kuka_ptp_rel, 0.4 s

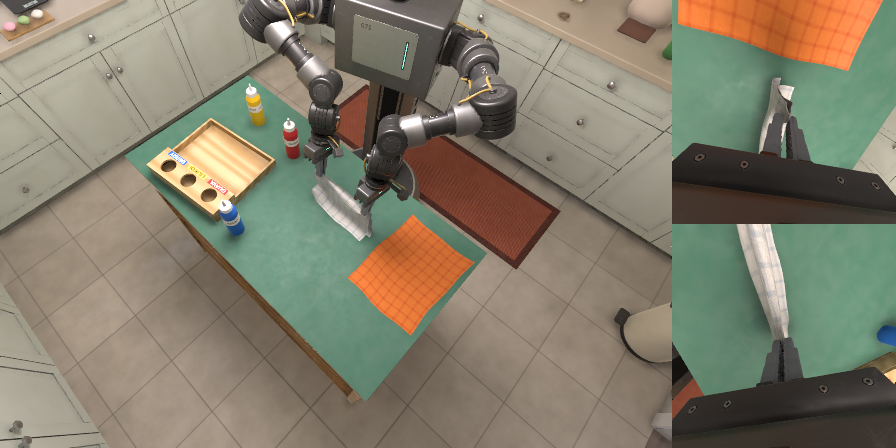R joints 118 0 -121 101 -54 7 -62, 533 -18 126, 24 5 -97, 93 -30 22, 4. L joints 111 23 -116 97 -63 7 56, 594 171 124, 20 -7 -98, 93 -30 21, 8. Torso joints 727. Base. Camera 1132 336 1093, -41 -21 -89, -45 89 1

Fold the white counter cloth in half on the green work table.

R: PTP_REL {A1 -5.56, A2 -2.84, A3 0.13, A4 4.96, A5 0.48, A6 -6.41, A7 6.81}
R: GRIP(5.9)
L: PTP_REL {A1 -4.49, A2 3.43, A3 -0.92, A4 8.78, A5 0.55, A6 -5.83, A7 4.07}
L: GRIP(6.0)
